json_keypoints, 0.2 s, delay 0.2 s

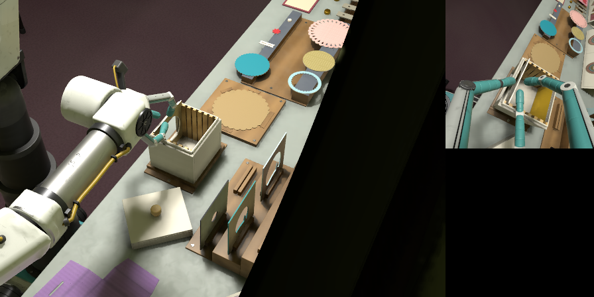R 305 138 135, 4 68 -73, 100 -5 0, 17, tips 0 -16 199, 12 8 200, -12 7 199. Base. Camera 742 -569 978, -26 61 -75, 91 41 1
{"arm": {"points": [300.1, 56.2, 222.3, 286.1, 139.0, 134.6, 323.2, 137.1, 134.7], "thumb": [0.0, -15.5, 199.4], "index": [12.3, 8.3, 199.5], "middle": [-12.4, 7.4, 198.8]}, "base": [0.0, 0.0, 0.000]}

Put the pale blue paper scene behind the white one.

{"arm": {"points": [377.8, 55.1, 253.2, 361.0, 139.5, 166.7, 405.8, 136.7, 166.9], "thumb": [0.0, -18.5, 199.3], "index": [15.6, 9.6, 199.5], "middle": [-16.9, 9.3, 199.8]}, "base": [0.1, -0.2, 0.000]}
